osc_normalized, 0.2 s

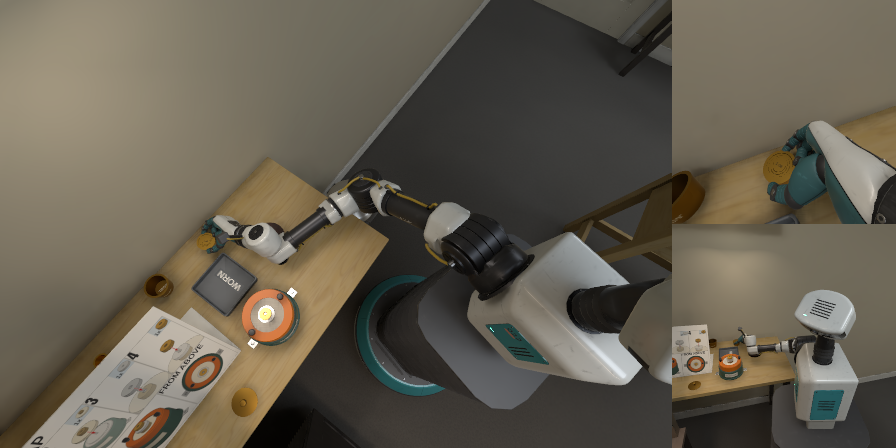R 453 -675 893, 75 -21 -63, -27 -96 0, 30, tips 15 16 124, 15 77 125, 6 44 71, -10 40 64, -21 40 57. Base. Camera 351 -229 1792, -24 -26 -94, -77 63 2

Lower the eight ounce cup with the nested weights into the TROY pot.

[0.001, -0.001, 0.002, 0.000, 0.000, 0.000, 0.70, 0.000, 0.006, -0.004, 0.001, -0.008, -0.004, 0.000, 0.000, -0.017, 0.000, 0.001, -0.011, 0.001, 0.001, -0.009, 0.000, 0.000, 0.000]
